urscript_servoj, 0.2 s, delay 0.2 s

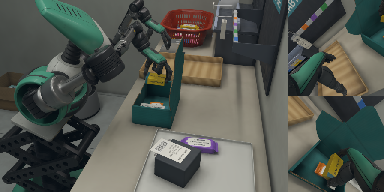R joints 146 0 -89 95 87 -99 89, 463 118 927, -1 -17 -99, 100 1 -1, 78, tips 15 0 125, 24 92 125, 6 93 126, -10 43 56, -22 42 51. L joints 13 69 63 126 87 -110 18, 399 421 953, 0 0 -100, -100 0 0, 96, tips 15 12 123, 21 -106 124, 4 -106 125, -13 -107 122, -28 -104 102. Torso joints 71. Base. Camera 699 -1048 1521, -21 84 -50, 97 24 0
servoj([2.5440, 0.0071, -1.5561, 1.6652, 1.5218, -1.7227, 1.5495]) # right
rq_move(49) # right
set_thumb([0.015, 0.000, 0.125]) # right
set_index([0.024, 0.092, 0.125]) # right
set_middle([0.006, 0.093, 0.126]) # right
set_ring([-0.010, 0.043, 0.056]) # right
set_little([-0.022, 0.042, 0.051]) # right
servoj([0.2188, 1.2120, 1.1054, 2.1951, 1.5146, -1.9136, 0.3158]) # left
rq_move(0) # left
set_thumb([0.015, 0.012, 0.123]) # left
set_index([0.021, -0.106, 0.124]) # left
set_middle([0.004, -0.106, 0.125]) # left
set_ring([-0.013, -0.107, 0.122]) # left
set_little([-0.028, -0.104, 0.102]) # left
set_torso([0.071])
set_base([0.000, 0.000, 0.0000])

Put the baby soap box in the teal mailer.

servoj([2.5213, -0.1846, -1.5849, 1.4474, 1.4893, -1.6873, 1.5273]) # right
rq_move(87) # right
set_thumb([0.016, 0.012, 0.126]) # right
set_index([0.024, 0.083, 0.126]) # right
set_middle([0.006, 0.089, 0.125]) # right
set_ring([-0.010, 0.044, 0.055]) # right
set_little([-0.021, 0.042, 0.051]) # right
servoj([0.2221, 1.2152, 1.1083, 2.1940, 1.5190, -1.9159, 0.3180]) # left
set_torso([0.070])
set_base([0.000, 0.000, -0.0001])
